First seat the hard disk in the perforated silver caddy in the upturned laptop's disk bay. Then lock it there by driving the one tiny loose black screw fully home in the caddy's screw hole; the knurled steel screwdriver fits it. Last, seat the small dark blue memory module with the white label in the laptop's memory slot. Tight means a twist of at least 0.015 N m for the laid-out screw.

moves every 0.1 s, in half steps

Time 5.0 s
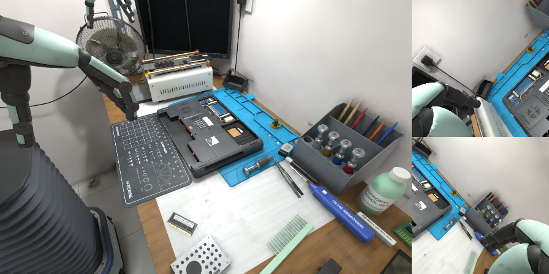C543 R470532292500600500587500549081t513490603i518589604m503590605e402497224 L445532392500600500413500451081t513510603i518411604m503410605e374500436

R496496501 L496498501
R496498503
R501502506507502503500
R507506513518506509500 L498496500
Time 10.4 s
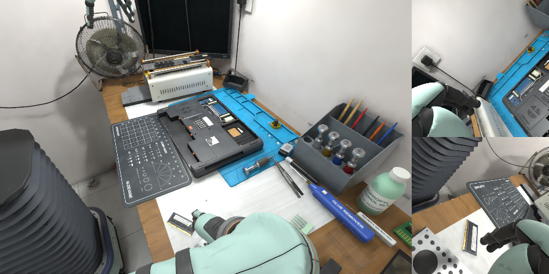C543 R503604285500600500440500580081t513490603i518589604m503590605e449562252 L445532392500600500413500451081t513510603i518411604m503410605e374500436

R496542499
R496524499
hold
R496496501
hold
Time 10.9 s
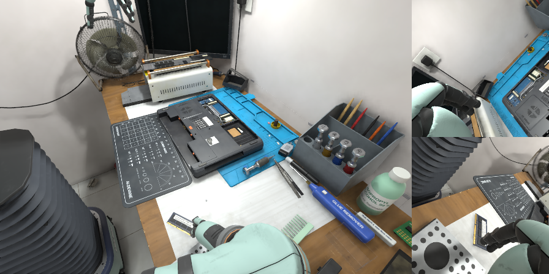C543 R503609285500600500440500580081t513490603i518589604m503590605e448565253 L445532392500600500413500451081t513510603i518411604m503410605e374500436

R498498500
R498512500
R498526500
R496528501
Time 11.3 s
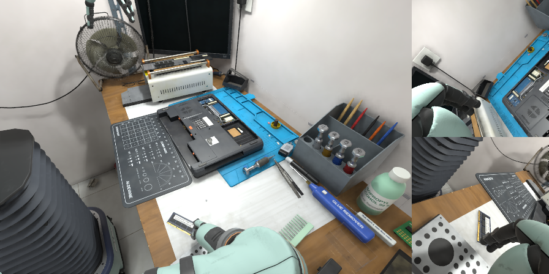C543 R503612285500600500440500580081t513490603i518589604m503590605e448567254 L445532392500600500413500451081t513510603i518411604m503410605e374500436

R496522501500498498500
R496512501
hold
hold
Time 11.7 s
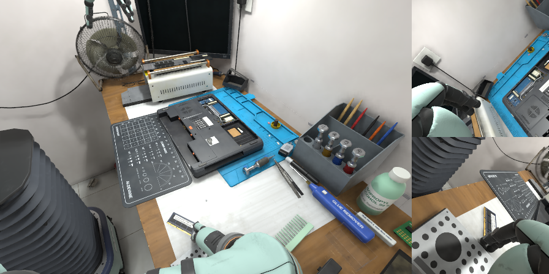C543 R503615285500600501440499580081t513490603i518589604m503590605e448568256 L445532392500600500413500451081t513510603i518411604m503410605e374500436

hold
R498498500
R498492500t500502501i500498501m500495501
Rt500505501i500495501m500494500
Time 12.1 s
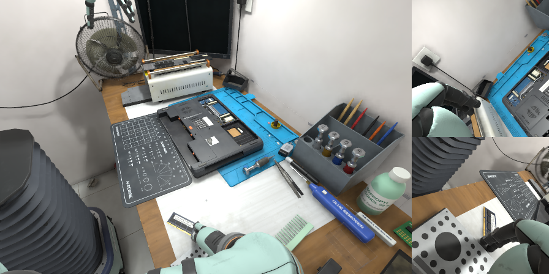C543 R503615285500600501440499580081t513490603i518589604m504589605e448568255 L445532392500600500413500451081t513510603i518411604m503410605e374500436

hold
R496494499t500505500i500495500m500495500
Rt500506500i500495500m500494500
Rt500506500i500495500m500494500
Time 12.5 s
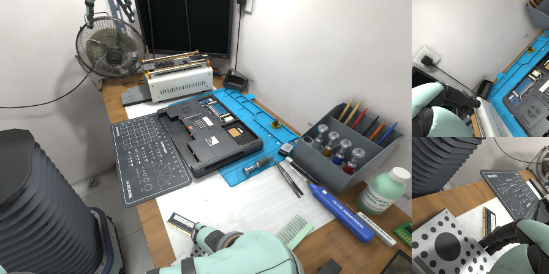C543 R503614285501600500440500580072t513497604i518581605m504582605e448568255 L445532392500600500413500451081t513510603i518411604m503410605e374500436

R496496501t500506500i500495500m500494500
Rt500502500i500499500m500499500
Rt500512501i500494501m500497500
Rt500523500i500487501m500493500
R496494503t501531498i500481500m500490500
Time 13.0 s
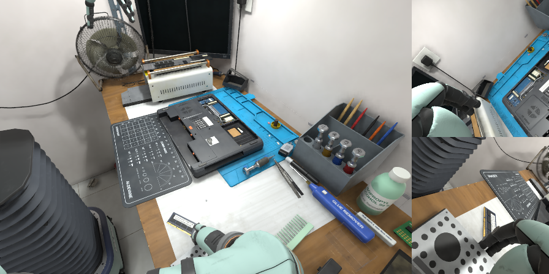C543 R503614285501600500440500580066t513501604i518579605m504579605e448568255 L445532392500600500413500451081t513510603i518411604m503410605e374500436

R500484508
R501472518t502530497i499480499m500488499
R506454529
R510438543500504500500i499481500
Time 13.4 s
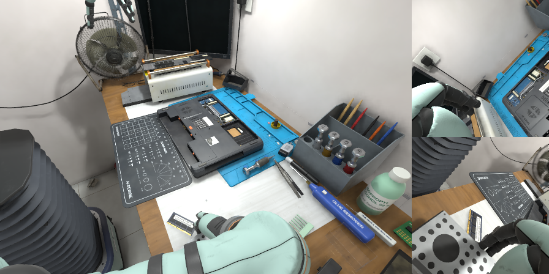C543 R505608290501600500440501580065t513501605i517578605m503578605e450565256 L445532392500600500413500451081t513510603i518411604m503410605e374500436

R513442555500514500500
R516452564500524498500
R520468573499538496500
R522482581501550494500
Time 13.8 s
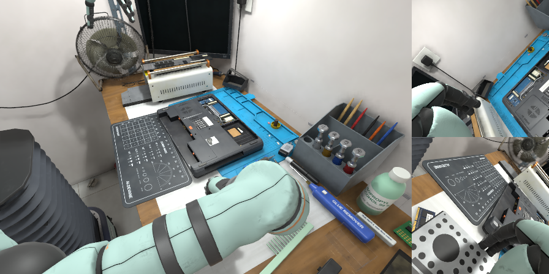C543 R510599305502600498460502592065t513501605i517578605m503579605e453562261 L445532392500600500413500451081t513510603i518411604m503410605e374500436

R524488583500556492500
R525490585500558492500e499522529
R525490585500558492500
R523492585498558492500
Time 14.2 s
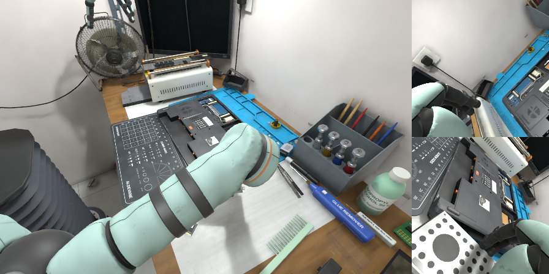C543 R516598323506600495503504600065t513501605i517578605m503579605e453566266 L445532392500600500413500451081t513510603i518411604m503410605e374499436

R523492587498558492500
R525490587500558492500
R525490587500558490500
R525492585500558490500
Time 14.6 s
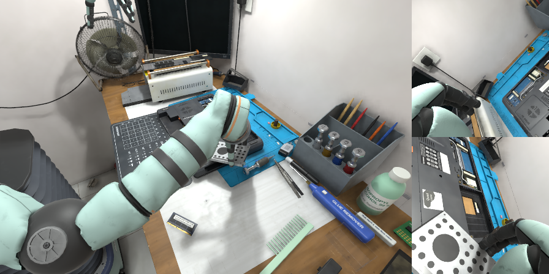C543 R523597342508599491546504589065t513501605i517578605m503579605e455566277 L445532392500600500413500451081t513510603i518411604m503410605e374499436

R525490585500560492500
R525490587498558492500
R523492585498556492500t500529497
R521492575498552492500
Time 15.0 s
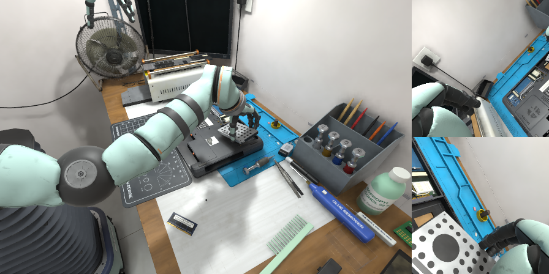C543 R529596361507599487580502561065t513501605i517578605m503578605e456561297 L445532392500600500413500451081t513510603i518411604m503410605e374499436

R513490557498538492500
R507492535499524494500
R501494516499512496500
R496496503499504496500
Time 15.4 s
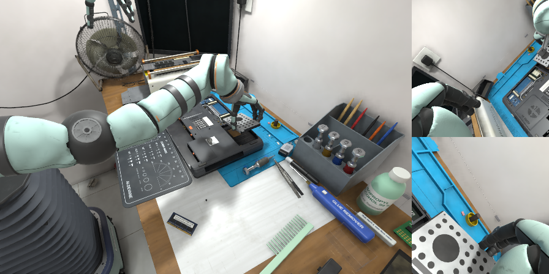C543 R531596368508599485588500547065t513501605i517578605m503578605e454555311 L445532392500600500413500451081t513510603i518411604m503410605e374499436

hold
hold
hold
hold
R495496495
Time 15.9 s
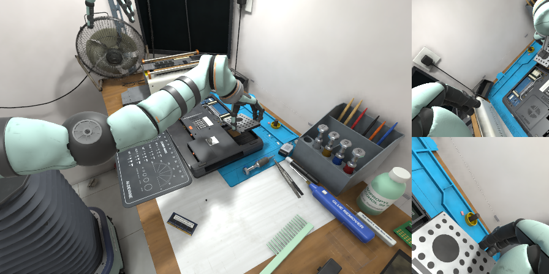C543 R531596368508598485588500547065t513501605i517578605m503578605e454555311 L445532392500600500413500451081t513510603i518411604m503410605e374499436

hold
R493496495
hold
hold
R496494499
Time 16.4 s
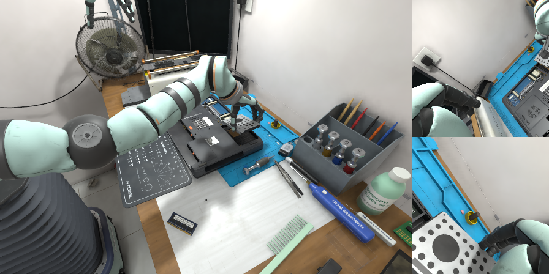C543 R531596367508598485588500547065t513501605i517578605m503578605e454556310 L445532392500600500413500451081t513510603i518411604m503410605e374499436

R496498499502500502500
R496506499507500505500
R498516498509500506500
R498524498509498506500
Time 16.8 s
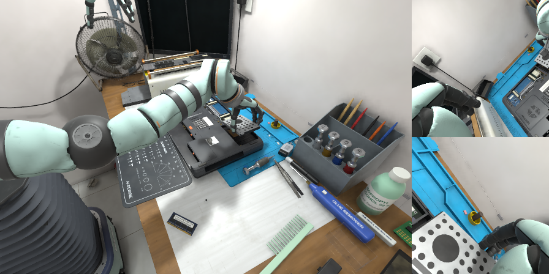C543 R531599367505599489588500547065t513501605i517578605m503578605e454557310 L445532392500600500413500451081t513510603i518411604m503410605e374499436

R496524499507498505500
R496516499505500503500
R494510501
R493504503
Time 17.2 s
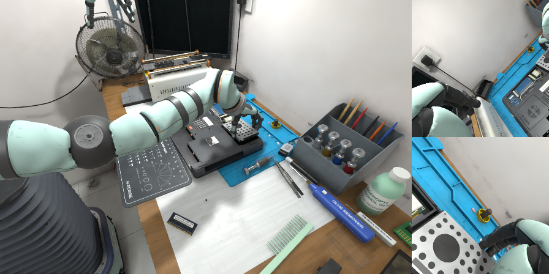C543 R531604368503600493588501548065t512501605i517578605m503578605e453557311 L445532392500600500413500451081t513510603i518411604m503410605e374499436

R493502503
R492502502
hold
R494498499
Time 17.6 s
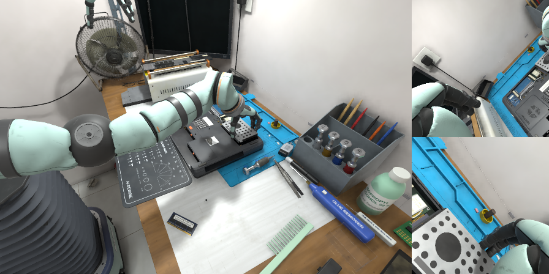C543 R531605369503600493588501548065t512501605i517578605m503578605e453558312 L445532392500600500413500451081t513510603i518411604m503410605e374499436

hold
hold
R495496497
hold
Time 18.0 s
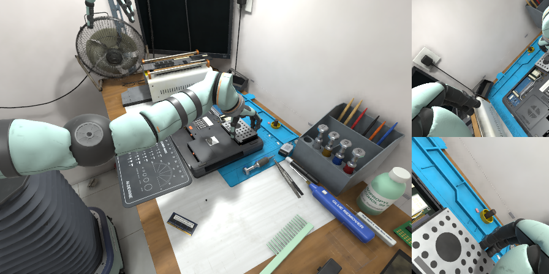C543 R531605369503600493588501548065t512501605i517578605m503578605e453558312 L445532392500600500413500451081t513510603i518411604m503410605e374499436

hold
Rt500515500i500490500m500495500
Rt500499500i500499500m500499500
Ri500501500m500501500
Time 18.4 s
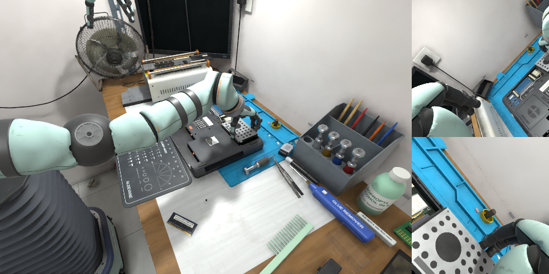C543 R531605369503600493588501548066t512500604i517579605m503579605e453558313 L445532392500600500413500451081t513510603i518411604m503410605e374499436

R493496497t500499500i500502500m500502500
Rt500499500i500502500m500503500
Rt500498500i500503500m500503500
Rt500493500i500507500m500506500
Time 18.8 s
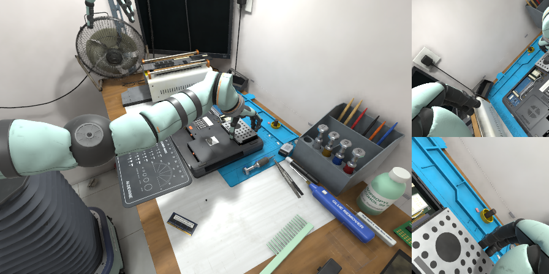C543 R531605369503600493588501547073t512497604i518582605m503582605e453558312 L445532392500600500413500451081t513510603i518411604m503410605e374499436

Rt500495500
Ri500503500
hold
hold
Rt501500500
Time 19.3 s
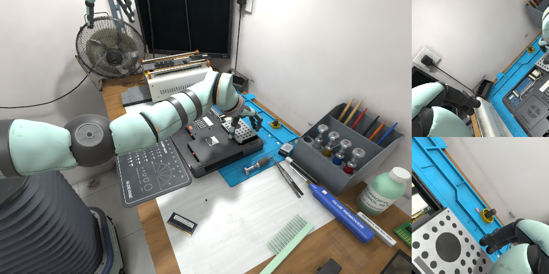C543 R531605369503600493588501548081t512492604i518587605m503586605e453558312 L445532392500600500413500451081t513510603i518411604m503410605e374499436

hold
hold
R495496497504500501500
R495496497509500502500
R493496497511502504500
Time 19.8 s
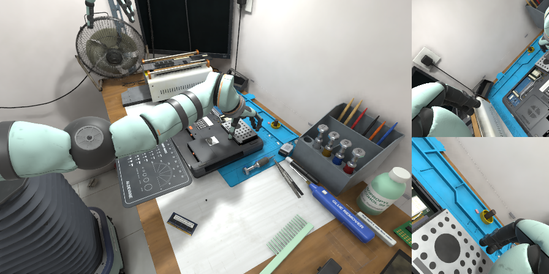C543 R531605369501600497588500547081t513492604i518587605m503586605e453558311 L445532392500600500413500451081t513510603i518411604m503410605e374499436

R493498497509502504500
hold
R496494499502500500500
hold
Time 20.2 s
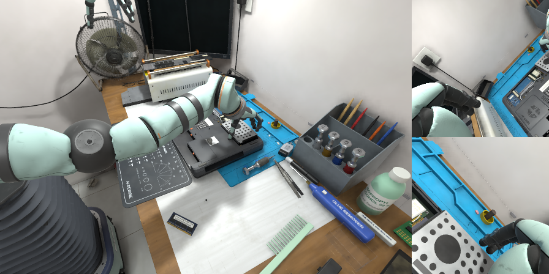C543 R531605369500600500588500547081t513492604i518587605m503586605e453559310 L445532392500600500413500451081t513510603i518411604m503410605e374499436

Rt500507500i500496500m500494500
R493496497
Rt500506500i500496500
Rt500505500i500496500m500495500
Rt500506500i500495500m500495500
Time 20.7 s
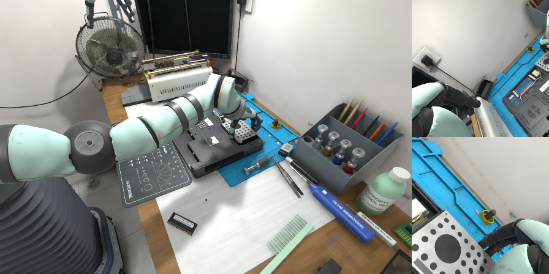C543 R531606369500600500588500547068t513499604i517579605m503580605e453559310 L445532392500600500413500451081t513510603i518411604m503410605e374499436

Rt500501500i500495500m500499500
Rt500506500i500498500m500498500
Rt500518500i500491501m500494500
Rt501529499i500485501m500491500
Rt501531498i500482501m500489500
R495494497t501531497i500481500m500487499
R496492499
R495486497498500498500
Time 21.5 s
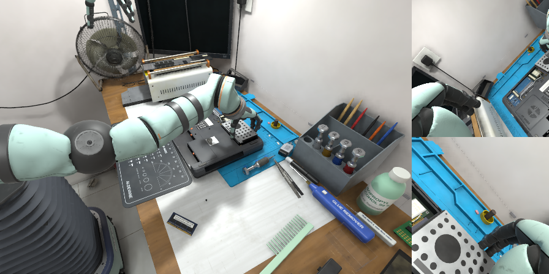C543 R531605369500600500588500547065t513501605i518579606m503579605e453559310 L445532392500600500413500451081t513510603i518411604m503410605e374499436

R495480497493500495500i499481500
R495482495489500494500
R493482495486500492500
R493484495486500492500
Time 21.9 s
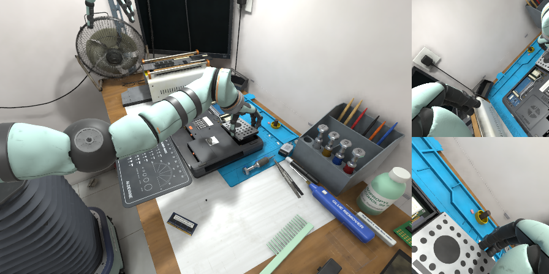C543 R531602368505599491588500547065t513502605i517579605m503579605e453558310 L445532392500600500413500451081t513510603i518411604m503410605e374499436

R495488495491500494500
R495492497495500497500
R495494497
hold
hold
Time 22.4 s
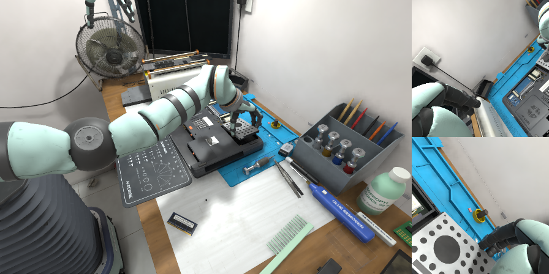C543 R531601368507599488588500547065t513502605i517579605m503579605e453558311 L445532392500600500413500451081t513510603i518411604m503410605e374499436

R493496497502500500500
R493498497504500501500
R495500497505500503500
R496500499504500501500
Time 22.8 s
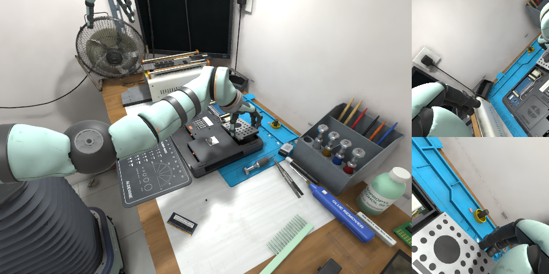C543 R531602368506599490588500547065t513502605i517579605m503579605e453559310 L445532392500600500413500451081t513510603i518411604m503410605e374499436

R494500499
R494500499
R496500499
R496500499
